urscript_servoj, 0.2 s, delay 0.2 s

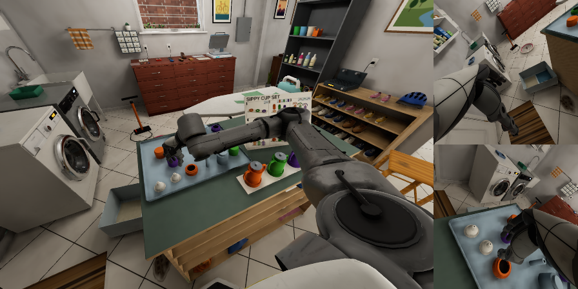R joints 66 53 -70 128 45 -71 65, 588 -75 119, -1 -1 -100, 89 46 -1, 28, tips 15 29 134, 26 73 135, 7 73 135, -11 44 71. L joints -14 73 42 134 78 -90 28, 425 526 250, 0 0 -100, -100 0 0, 104, tips 9 10 133, 25 -112 135, 6 -113 135, -11 -113 131. Torso joints 726. Base. Head -27 40. Camera 130 -36 574, 68 -35 -65, -45 -89 0
servoj([1.1435, 0.9306, -1.2232, 2.2302, 0.7877, -1.2360, 1.1375]) # right
rq_move(187) # right
set_thumb([0.015, 0.029, 0.134]) # right
set_index([0.026, 0.073, 0.135]) # right
set_middle([0.007, 0.073, 0.135]) # right
set_ring([-0.011, 0.044, 0.071]) # right
servoj([-0.2412, 1.2672, 0.7362, 2.3381, 1.3591, -1.5662, 0.4925]) # left
rq_move(0) # left
set_thumb([0.009, 0.010, 0.133]) # left
set_index([0.025, -0.112, 0.135]) # left
set_middle([0.006, -0.113, 0.135]) # left
set_ring([-0.011, -0.113, 0.131]) # left
set_torso([0.726])
set_base([0.000, 0.000, 0.0000])
set_head([-0.4716, 0.6992])

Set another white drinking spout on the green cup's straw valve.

servoj([1.0778, 0.8379, -1.2688, 2.1470, 0.6679, -1.2083, 1.1478]) # right
set_thumb([0.014, 0.029, 0.134]) # right
servoj([-0.2417, 1.2661, 0.7378, 2.3391, 1.3601, -1.5663, 0.4930]) # left
set_base([0.000, 0.000, 0.0001])
